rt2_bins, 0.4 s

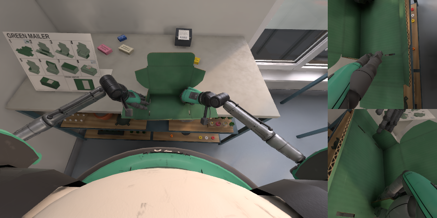R 444 -100 798, 39 4 -92, 32 93 17, 0, tips 15 37 123, 21 47 125, 5 49 123, -12 50 121, -28 53 109. L 357 186 837, -12 40 -91, -59 71 39, 27, tips 56 -104 74, 28 -144 96, -3 -147 108, -18 -145 97, -39 -121 88. Base. Head 2 60. Camera 76 5 1386, 47 2 -88, 4 -100 0

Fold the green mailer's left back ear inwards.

0 128 128 128 128 128 128 255 128 128 128 128 128 128 128 128 128 128 128 128 128 128 128 98 156 176 119 147 131 176 128 128 128 127 129 128 131 127 126 128 128 128 128 128 128 128 128 128 128 128
